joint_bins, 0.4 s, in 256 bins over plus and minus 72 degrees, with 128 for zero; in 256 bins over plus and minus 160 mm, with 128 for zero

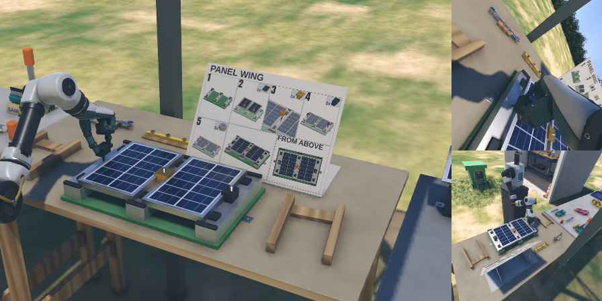R joints 33 9 97 -12 -93 3, 552 -353 104, -7 -25 -97, 97 -25 -1, 22, tips 15 21 125, 14 71 125, 6 45 62, -10 43 56, -22 42 51. Torso joints 340. Base. Camera -724 -922 811, 87 16 -47, 19 -98 2

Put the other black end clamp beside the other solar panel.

126 128 127 128 131 129 18 128 128 128 128 128 128 128 128 128 128 128 128 128 128 128 128 128 128 128
